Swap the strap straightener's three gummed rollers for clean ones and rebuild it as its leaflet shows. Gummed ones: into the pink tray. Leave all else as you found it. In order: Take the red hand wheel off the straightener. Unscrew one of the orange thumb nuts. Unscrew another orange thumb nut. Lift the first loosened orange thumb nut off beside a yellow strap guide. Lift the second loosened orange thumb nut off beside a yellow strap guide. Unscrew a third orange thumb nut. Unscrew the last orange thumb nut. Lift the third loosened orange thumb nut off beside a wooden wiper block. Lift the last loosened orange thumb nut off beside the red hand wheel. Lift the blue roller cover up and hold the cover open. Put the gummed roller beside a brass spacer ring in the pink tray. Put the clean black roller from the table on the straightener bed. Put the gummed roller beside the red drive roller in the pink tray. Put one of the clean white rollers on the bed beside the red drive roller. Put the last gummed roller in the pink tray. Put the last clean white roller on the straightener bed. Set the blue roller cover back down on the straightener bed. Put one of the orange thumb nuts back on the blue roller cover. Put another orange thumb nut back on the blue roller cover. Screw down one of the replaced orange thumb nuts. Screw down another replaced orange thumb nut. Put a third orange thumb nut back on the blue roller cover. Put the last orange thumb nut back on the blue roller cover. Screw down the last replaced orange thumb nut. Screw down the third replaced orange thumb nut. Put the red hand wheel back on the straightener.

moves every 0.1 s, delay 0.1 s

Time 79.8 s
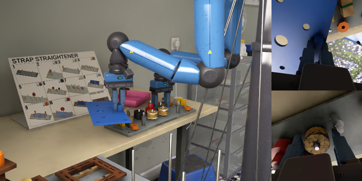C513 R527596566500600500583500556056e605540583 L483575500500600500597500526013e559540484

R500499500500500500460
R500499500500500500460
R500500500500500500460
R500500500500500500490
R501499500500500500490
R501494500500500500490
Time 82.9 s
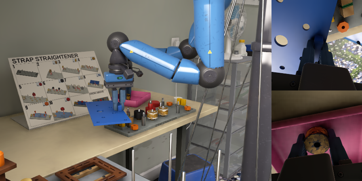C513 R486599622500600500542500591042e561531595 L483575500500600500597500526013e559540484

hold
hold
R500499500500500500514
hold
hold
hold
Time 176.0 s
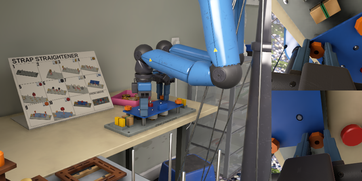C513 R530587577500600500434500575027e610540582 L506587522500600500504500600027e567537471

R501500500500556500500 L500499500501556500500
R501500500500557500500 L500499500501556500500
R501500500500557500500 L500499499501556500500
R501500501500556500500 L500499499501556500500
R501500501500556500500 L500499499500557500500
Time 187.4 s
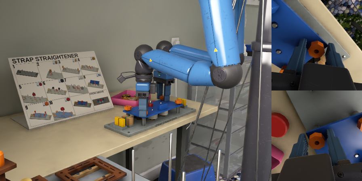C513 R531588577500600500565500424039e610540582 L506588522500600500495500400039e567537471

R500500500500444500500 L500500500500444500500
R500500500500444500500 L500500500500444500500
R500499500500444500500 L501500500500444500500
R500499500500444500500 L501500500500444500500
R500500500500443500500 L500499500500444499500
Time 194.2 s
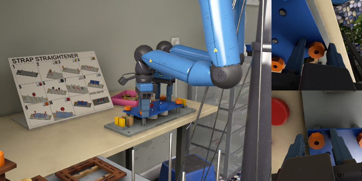C513 R531588577500600500581500442057e610540582 L507588522500600500520500402042e567537471

hold
hold
hold
R500494500 L500494500
R500485501 L500485500500501500500
R497480507500487500500 L498482498500488500500
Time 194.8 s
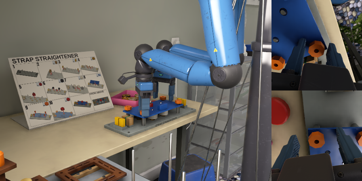C513 R531586577500600500581500442072e610540582 L507586522500600500519500402042e567537471

R493478516500467500500 L496484497500468500500
R489483526500456500500 L494487495500457500500
R486493534500454500500 L492491493500456500500
R485503535500453500500 L490494491500457500500
R487513531501451500500 L489496490500455500500
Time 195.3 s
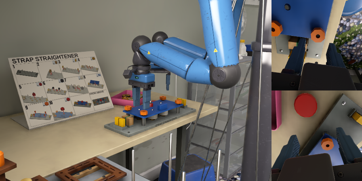C513 R525579590499600499600501506072e603540581 L504579519500600501575500433042e567537473

R491520524501452500500 L488497488499452500500
R495524515501459500500 L486499486499452500500
R497522507501470500500 L485500486500452500500
R499512502501485500500 L485500486500452500500
L485499486500453500500
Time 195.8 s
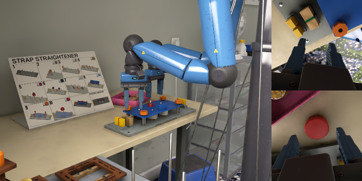C513 R522589599500600500571500571072e599540582 L496578512500600501598500518042e566538478

L486499487500455500500
L489500489499464500500
L494500494499481500500
hold
hold
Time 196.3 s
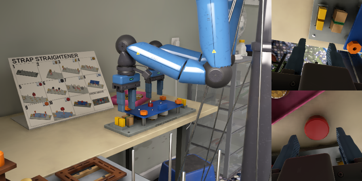C513 R522589599500600500570500571072e599540582 L490578507500600500570500571042e564539481

R500508499
R500516499
R500521500
R500522500
R500518500
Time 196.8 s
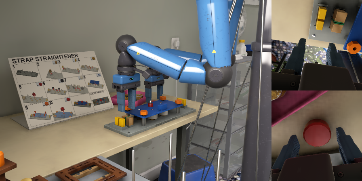C513 R522597599500600500570500571072e600540582 L490578507500600500570500571042e564539481

R500512500
R501506500
hold
hold
hold
hold
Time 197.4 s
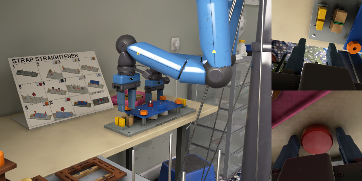C513 R522601599500600500570500571072e600540581 L490578507500600500571500571042e564539481

R500500500499500500460
R500500500499500500460
R499499500500500500460
R500499500501500500460
R500500500500500500460
R500500500500500500490
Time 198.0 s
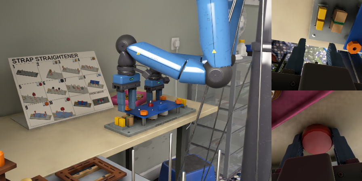C513 R522601599500600500570500571055e600540581 L490578507500600500571500571042e564539481

R500497500500500501490
R500486500500500501490
R500472500
R500460500
R499454497
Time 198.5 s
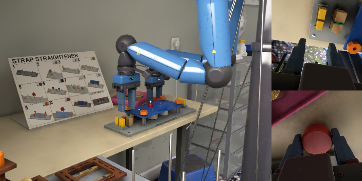C513 R522595599499600500570501571055e600540581 L490578507500600500571500571042e564539481

R497457484
R496465470
R494480459
R493493451
R493499448
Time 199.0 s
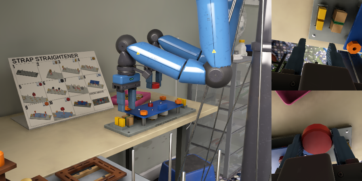C513 R520575588499600500570500571055e597540582 L490578507500600500571500571042e564539481

R493500448
R492501449
R492503451
R494507462
R497510475
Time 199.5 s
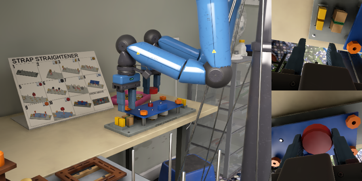C513 R516576560499600501570500571055e590540579 L490578507500600500571500571042e564539481

R499507487
R500503496
hold
R500500500
hold
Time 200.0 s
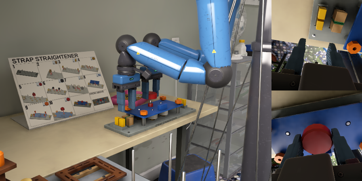C513 R515579553499600500570501571055e589539578 L490578507500600500571500571042e564539481

hold
hold
R499500499
hold
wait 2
R501504500
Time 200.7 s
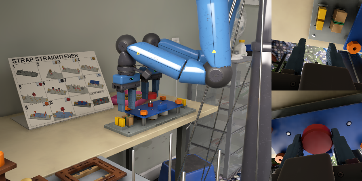C513 R514579553499600500570501571055e588539578 L490578507500600500571500571042e564539481

R502508500500500499500
R501509500
R500508500
R500508500
R500508500
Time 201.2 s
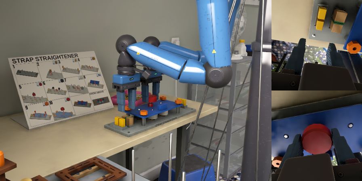C513 R515582553500600500570500571055e589539578 L490578507500600500571500571042e564539481

R500507500
R500506500
R500507500
R500508500
R500507500
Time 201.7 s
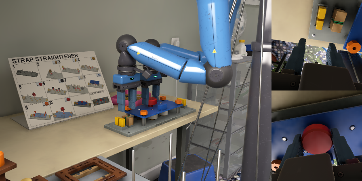C513 R515585553500600500570500571055e589539578 L491578507500600500571500571042e564539481

R500505500
R500502500
R500500500
R500499500
hold
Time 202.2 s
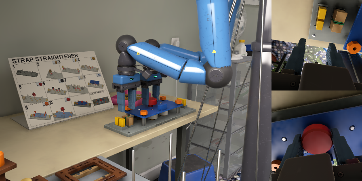C513 R515585553500600500570500571055e589540578 L490578507500600500571500571042e564539481

hold
hold
R500500500500500500517
hold
hold
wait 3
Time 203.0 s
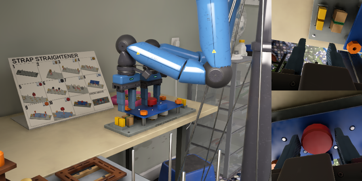C513 R515585553500600500570500571072e589540578 L490578507500600500571500571042e564539481

R500498500
R500489500
R500480502
R499481516
R499487532
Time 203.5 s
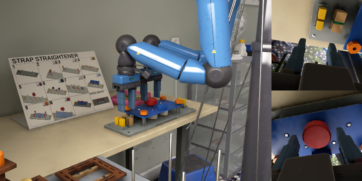C513 R515579554500600500570500571072e589539578 L490578507500600500571500571042e564539481

R499494542
R498498545
R498500546
R498500547
R498500546
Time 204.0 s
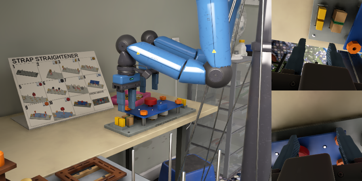C513 R514577578500600499570501571072e590540581 L490578507500600500571500571042e564539481

R498500544
R498500536
R499500527
R499500514
R499500504
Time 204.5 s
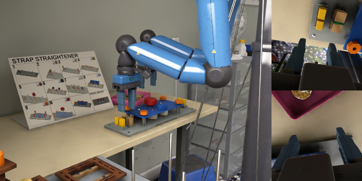C513 R513577597500600499570500571072e589540583 L490578507500600500571500571042e564539481

R500500500
hold
hold
hold
hold
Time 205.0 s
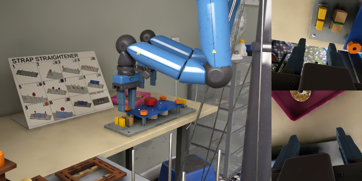C513 R513577597500600500570500571072e589540584 L490578507500600500571500571042e564539481

hold
hold
hold
hold
hold
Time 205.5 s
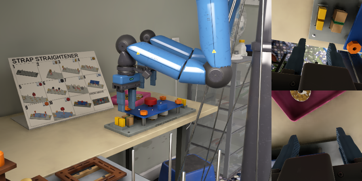C513 R513577597500600500570500571072e589540584 L490578507500600500571500571042e564539481

done
